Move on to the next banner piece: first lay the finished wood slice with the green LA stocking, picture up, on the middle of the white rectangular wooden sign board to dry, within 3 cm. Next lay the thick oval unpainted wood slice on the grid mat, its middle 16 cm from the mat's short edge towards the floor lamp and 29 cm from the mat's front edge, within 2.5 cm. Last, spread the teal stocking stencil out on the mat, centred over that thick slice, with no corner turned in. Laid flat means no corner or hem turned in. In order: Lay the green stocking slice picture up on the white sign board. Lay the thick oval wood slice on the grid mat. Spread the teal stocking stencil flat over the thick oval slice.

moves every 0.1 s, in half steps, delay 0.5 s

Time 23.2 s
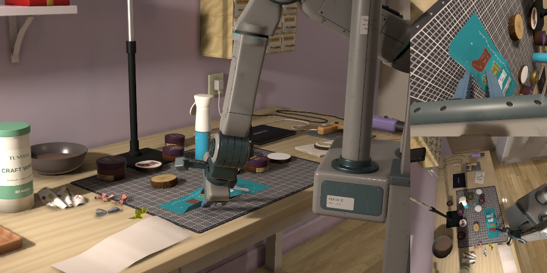C515 R501625580480570568493429570025e537499543

R499498497
R500500500500500500497
hold
R500500500502500501497
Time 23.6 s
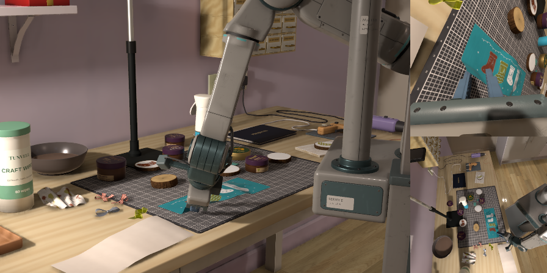C515 R496626574489571570513431572025e536502543

hold
R500498500500500500497
hold
R500500500500500500497
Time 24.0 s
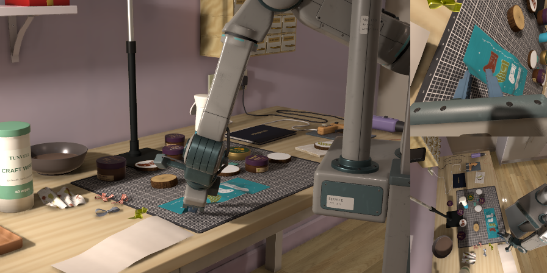C515 R496626573490571570516432572022e535503543

hold
R500500500500500500497
hold
R500500500500500500497
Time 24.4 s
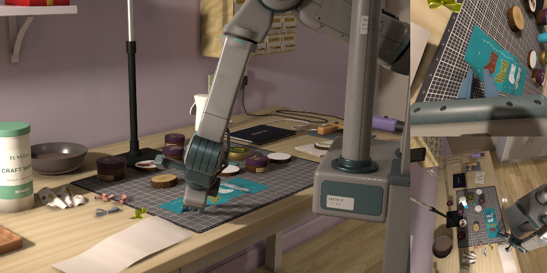C515 R496626573490571570516432571016e535503543

hold
R502500501500500500497
hold
hold
